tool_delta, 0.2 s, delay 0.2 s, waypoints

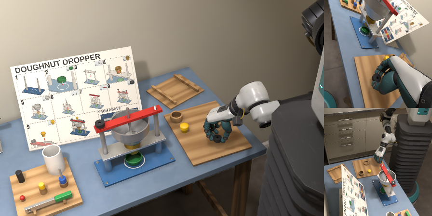R 134 940 988, 0 100 0, -90 0 43, 23, tips 15 26 124, 21 64 125, 3 64 125, -13 58 121, -28 61 110. Base. Camera 1000, -3 63 78, 100 5 0

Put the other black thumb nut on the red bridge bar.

R508563460500500491486t500510497i500494498m501496499r500500500l500500500 B499500500
